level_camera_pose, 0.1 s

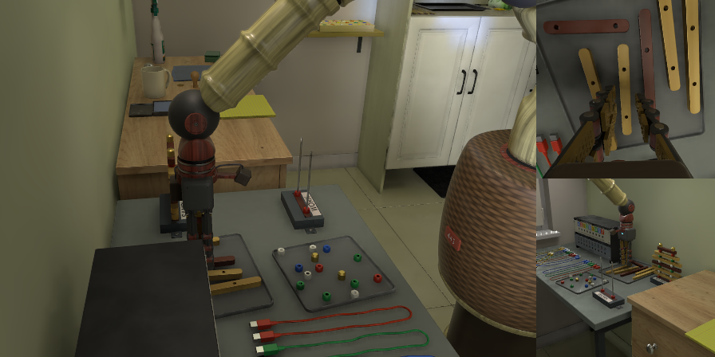R -110 542 721, 0 100 0, -15 0 99, 26. Base. Camera 1384, 1 46 89, 100 -3 0
R472636430500600500485500599026 B500500500

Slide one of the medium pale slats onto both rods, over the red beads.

R473637430
